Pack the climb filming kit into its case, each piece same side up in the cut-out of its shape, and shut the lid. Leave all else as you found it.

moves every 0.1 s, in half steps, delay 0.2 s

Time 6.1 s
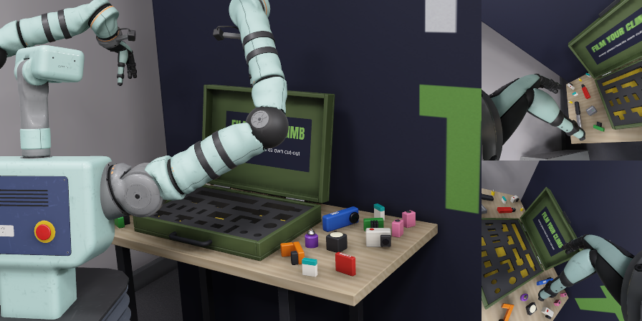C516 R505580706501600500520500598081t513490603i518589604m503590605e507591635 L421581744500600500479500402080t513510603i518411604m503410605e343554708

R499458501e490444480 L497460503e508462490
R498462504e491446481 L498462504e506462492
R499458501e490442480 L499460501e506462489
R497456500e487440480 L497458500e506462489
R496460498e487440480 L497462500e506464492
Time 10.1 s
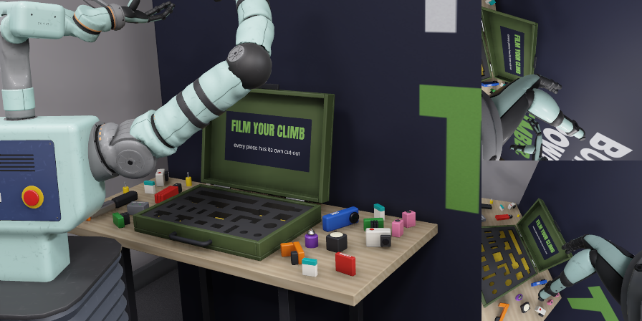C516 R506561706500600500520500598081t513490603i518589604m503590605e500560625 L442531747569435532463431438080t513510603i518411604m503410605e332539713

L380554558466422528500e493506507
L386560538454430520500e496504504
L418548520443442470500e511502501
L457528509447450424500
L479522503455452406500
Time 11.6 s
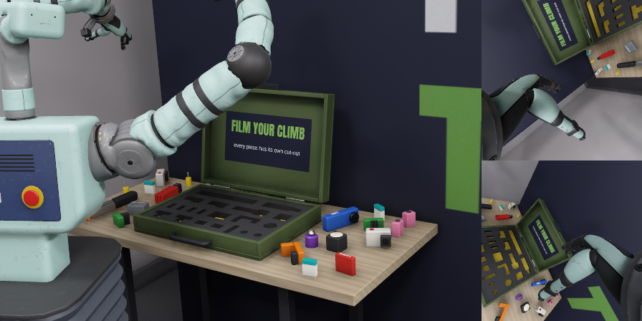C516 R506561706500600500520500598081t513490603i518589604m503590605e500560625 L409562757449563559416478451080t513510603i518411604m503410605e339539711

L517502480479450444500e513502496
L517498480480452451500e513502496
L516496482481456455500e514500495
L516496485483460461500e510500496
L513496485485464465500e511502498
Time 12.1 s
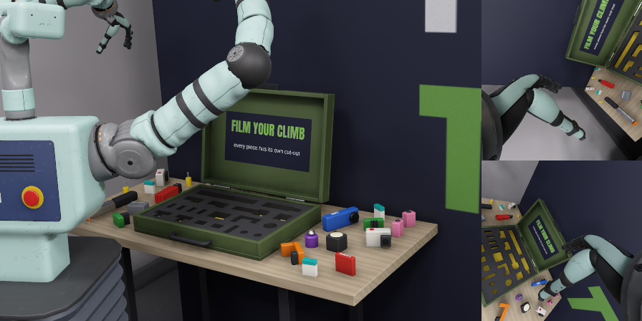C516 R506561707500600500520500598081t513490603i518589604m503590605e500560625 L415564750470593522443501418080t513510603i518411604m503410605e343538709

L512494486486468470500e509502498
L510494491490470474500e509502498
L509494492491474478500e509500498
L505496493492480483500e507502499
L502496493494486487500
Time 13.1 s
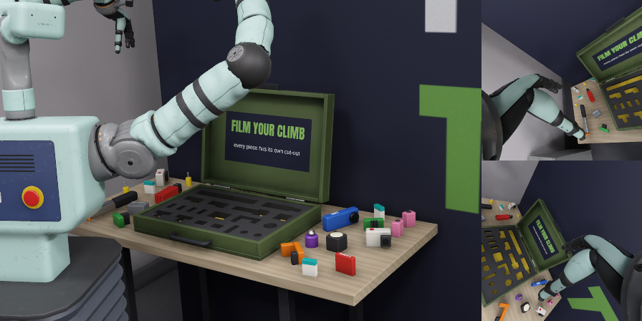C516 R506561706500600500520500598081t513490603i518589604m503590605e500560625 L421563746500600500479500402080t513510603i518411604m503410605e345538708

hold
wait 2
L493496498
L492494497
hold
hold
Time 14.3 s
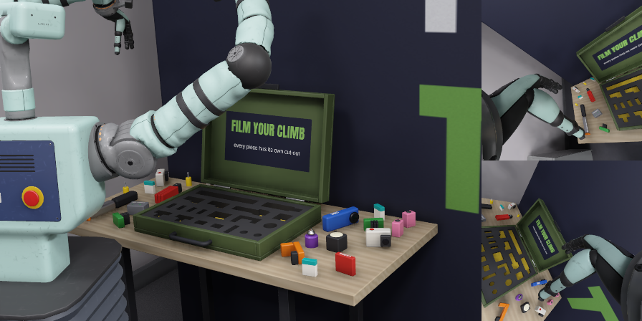C516 R506561706500600500520500598081t513490603i518589604m503590605e500560625 L421566748500600500479500402077t513506604i518417605m503415605e343539710

L490592531t500494500i500503500m500501500
L490594531500502500500t501480499i500512500m500506500
L490594528500504500500t500498500i500502500m500503500
L490594528t500486499i500509500m500507500
L490596528500502500500t499506500i500497500m500501500
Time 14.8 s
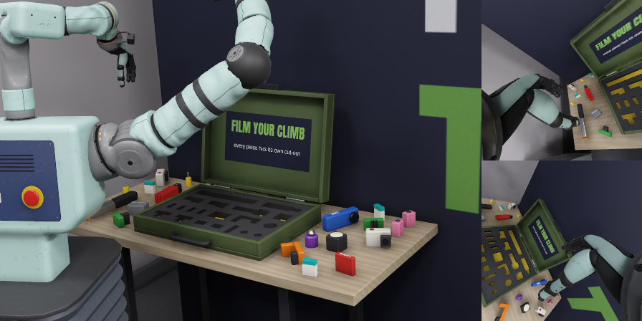C516 R505561707500600500520500598081t513490603i518589604m503590605e500560625 L419590756500600500477500403048t513488605i518430606m504426605e339547718

L490594528500504500500
L490594528
L490596528500502497500t500504500
L490596528501502499500
L492594526500504500500
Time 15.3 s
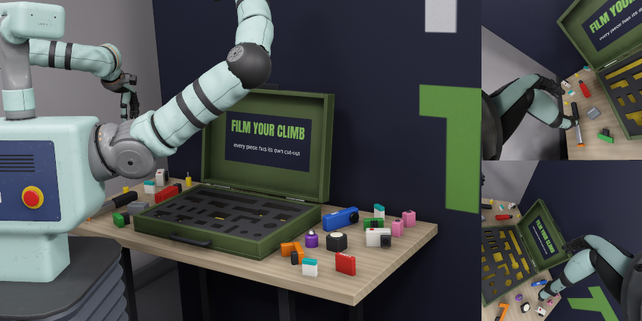C516 R506561707500600500520500598081t513490603i518589604m503590605e500560625 L417620765500600500474500404052t512492605i518428606m504428605e337563729

L492594526
L490596528501502499500
L490596525501502499500
L490596525501502499500
L492594526501504499500e511568509
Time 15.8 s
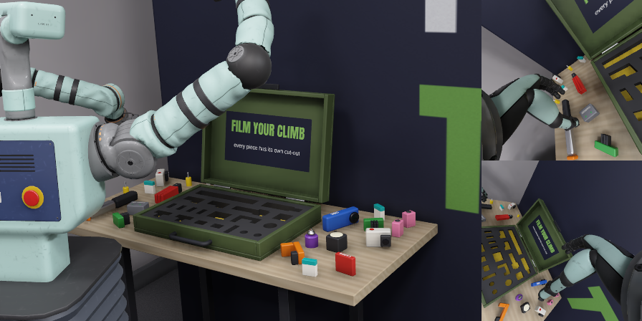C516 R506561707500600500520500598081t513490603i518589604m503590605e500560625 L415648773500600500471499404052t512493605i518428606m504428605e338581735

L492594524e513568505
L490590522500502500500e514566501
L492582521e516562497
L494560514501502499500
L495536507
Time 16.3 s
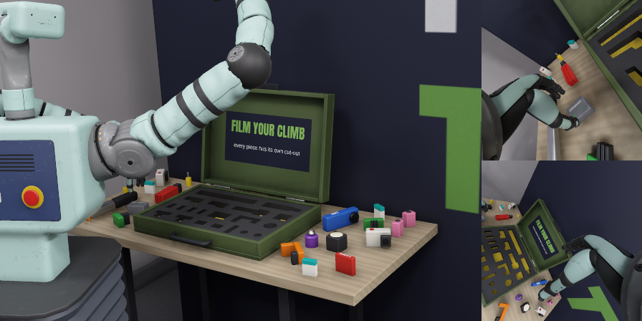C516 R506561707500600500520500598081t513490603i518589604m503590605e500560625 L413674780499600499469499405052t512493605i518428606m504428605e341599736

L497514503
hold
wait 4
L499496499
hold
hold
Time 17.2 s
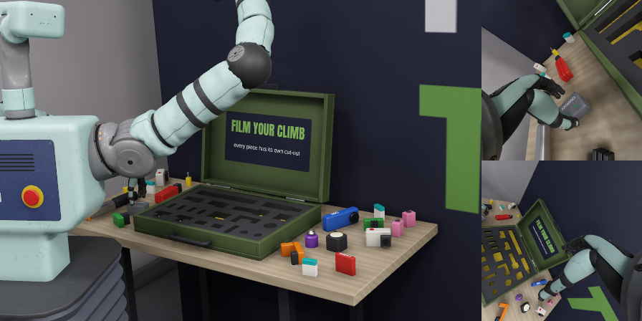C516 R506561706500600500520500598081t513490603i518589604m503590605e500560625 L413679781500600500468500405052t512493605i518428606m504428605e342603736

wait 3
L497508500500498500500
L497518503t500498500i500501500m500503500
L499522501t500496500i500503500m500505500
L497518500t500496500m500505500
L497508497t500496500i500503500m500505500
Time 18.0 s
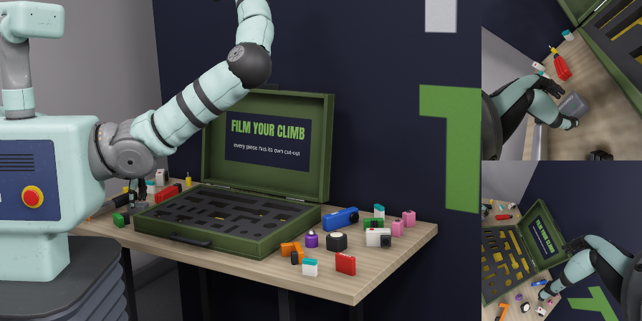C516 R506561706500600500520500598081t513490603i518589604m503590605e500560625 L413683782500600500469500405049t512492605i518429606m504430605e343606735

Lt500496500i500504500m500505500
Lt500496500i500504500m500505500
Lt500496500i500505500m500505500
Lt500501500i500506500m500501500
Li500506500
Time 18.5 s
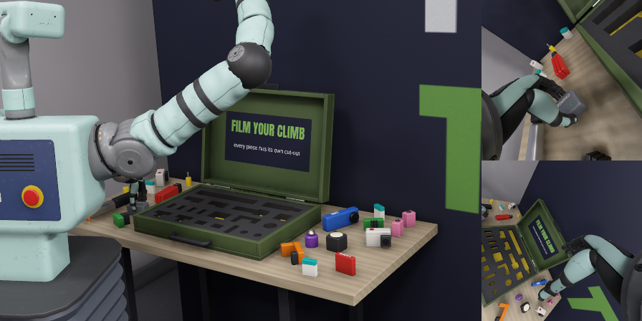C516 R506561706500600500520500598081t513490603i518589604m503590605e500560625 L413685782500600500469500405038t513487605i518435606m504437606e343607735

hold
Lt501490499i500505499m500503499
Lt501481497i500508498m500506499
Lt502476495i500512497m500508498
Lt502478495m500507498
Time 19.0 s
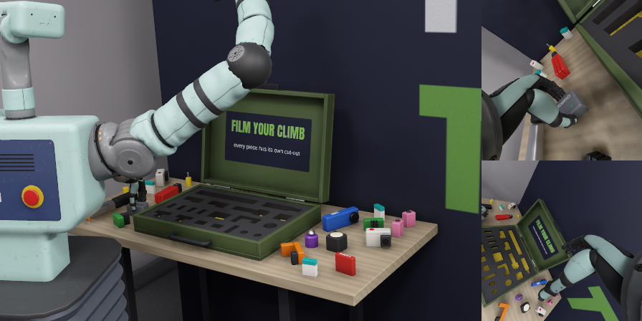C516 R506561707500600500520500598081t513490603i518589604m503590605e500560625 L413685782500600500469500405036t513487605i518439606m504438605e343607735

L499484499t502478495i499515496m500509498
L497468497500498500500
L492450485500494500500
L489434470500492500500e485444508
L484426452500486500500
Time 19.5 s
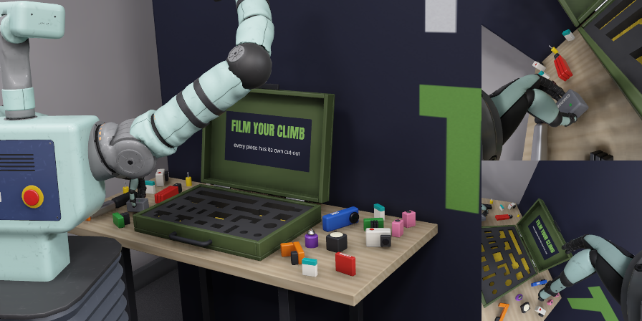C516 R506561707500600500520500598081t513490603i518589604m503590605e500560625 L413679781500600500471500404034t513486605i518439605m503439606e342602736

L479426441500482500500
L479438444500482500500
L483458451499484501500
L488482465499488501500
L491498478
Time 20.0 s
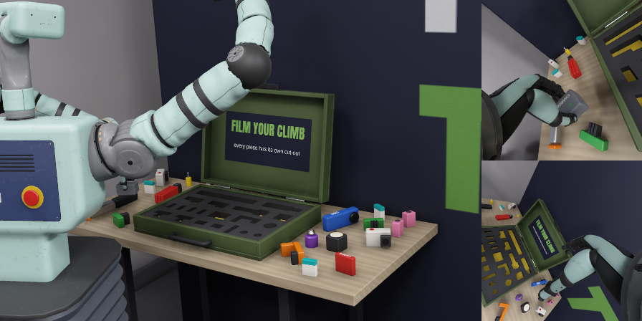C516 R505561706500600500520500598081t513490603i518589604m503590605e500560625 L409662767500600500486500401034t513486605i517439605m503439606e337586736

hold
hold
L497496497500498500500
hold
hold
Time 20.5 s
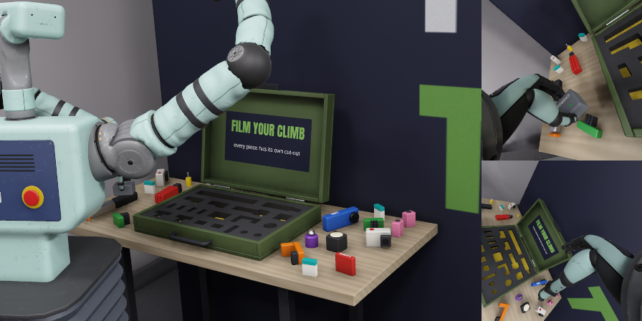C516 R506561707500600500520500598081t513490603i518589604m503590605e500560625 L408663765500600500488500401034t513486605i517439605m503439606e337585736

hold
B502501494
B506502483
B510503471
B514505460
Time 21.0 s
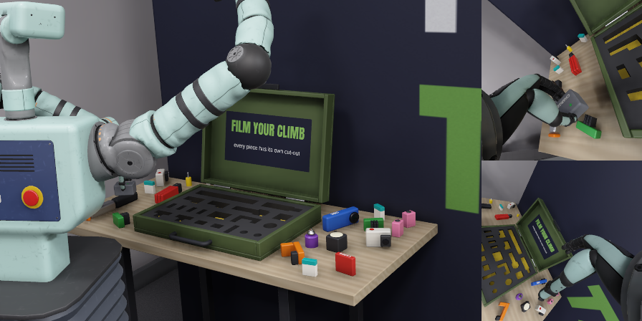C516 R507561704500600500523500597081t513490603i518589604m503590605e500560623 L410662765500600500486500401034t513486605i517439605m503439606e340585738

B517506450
Lt500478495i500514497 B520507441
B522507434
B524508429
B526508426
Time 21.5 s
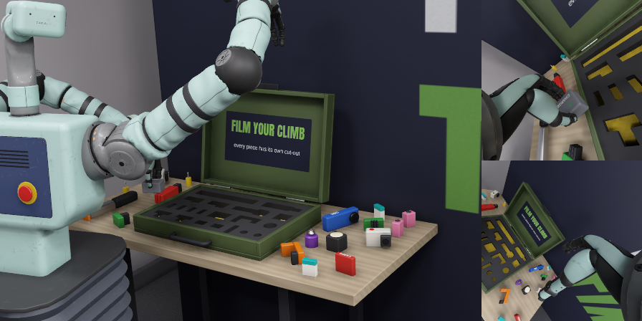C516 R517561688500600500542500591081t513490603i518589604m503590605e494560609 L435663766500600500467500406034t512486605i518439606m503439606e360585754

B526508425
B525508426
B524508428
L496496498 B523507433
B521506440
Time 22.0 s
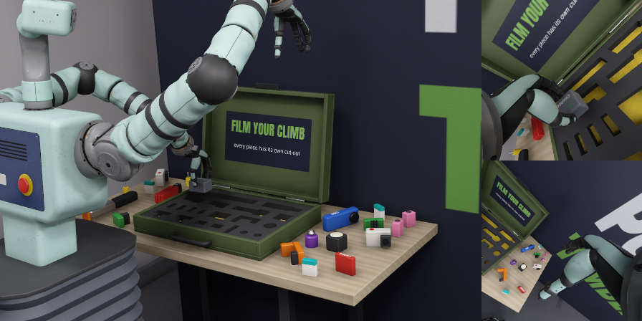C516 R526561661500600500566500575081t513490603i518589604m503590605e480560592 L469663759500600500441500419034t512486605i518439606m503439606e394585769

B518506449
B514505459
Lt502478495m501509497 B510504469
B506502480
hold
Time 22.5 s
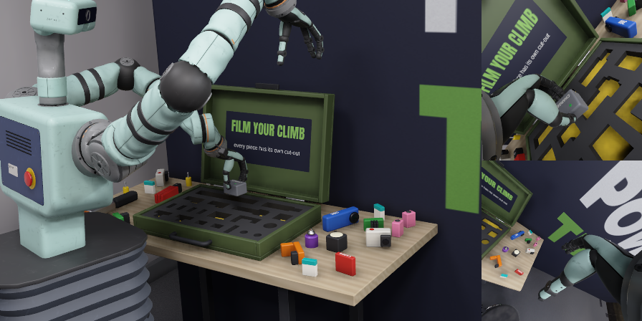C516 R527561642500600500579500562081t513490603i518589604m503590605e470560583 L489663750500600500427500431034t512486605i518439606m504439606e417585773

hold
hold
hold
hold
L483490494496494501500
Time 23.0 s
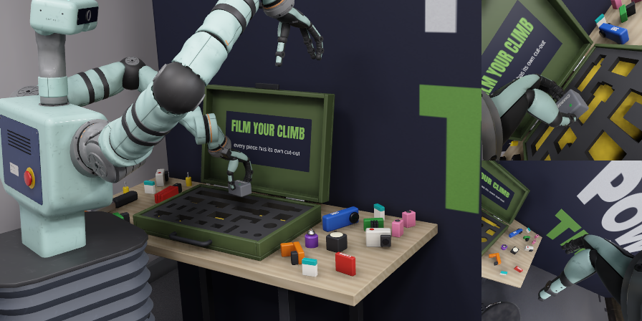C516 R526561640500600500580500561081t513490603i518589604m503590605e469560582 L490662748500600500426500432034t512486605i518439606m504439606e419585773

L465484483491488502500t503478495
L448498472487484501500
L437520466484480501500
L446534470486480502500
L463540480489486502500
